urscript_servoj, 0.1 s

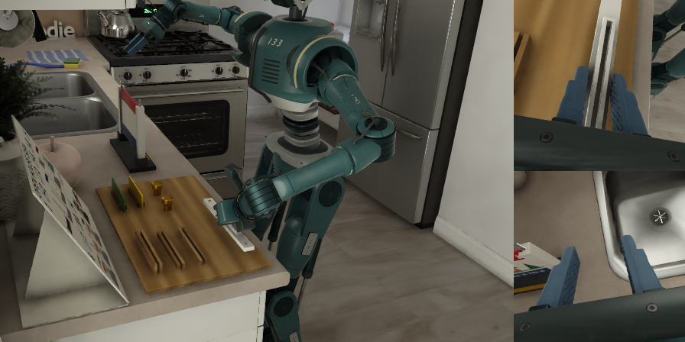R joints 92 106 -75 132 -103 60 32, 406 -416 276, 75 0 -66, -1 -100 0, 43. L joints 28 76 -42 78 -49 82 -103, 394 395 55, 0 -77 -64, -100 1 -1, 23. Torso joints 478. Base. Camera 880 1464 696, -42 -81 -40, -90 44 6
servoj([1.5999, 1.8519, -1.3108, 2.3105, -1.7932, 1.0439, 0.5532]) # right
rq_move(156) # right
servoj([0.4927, 1.3178, -0.7334, 1.3665, -0.8615, 1.4287, -1.8034]) # left
rq_move(202) # left
set_torso([0.478])
set_base([0.000, 0.000, 0.0000])

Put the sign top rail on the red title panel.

servoj([0.5322, 1.3540, -0.7090, 1.5167, -0.8575, 1.3919, -1.6593]) # left
rq_move(254) # left
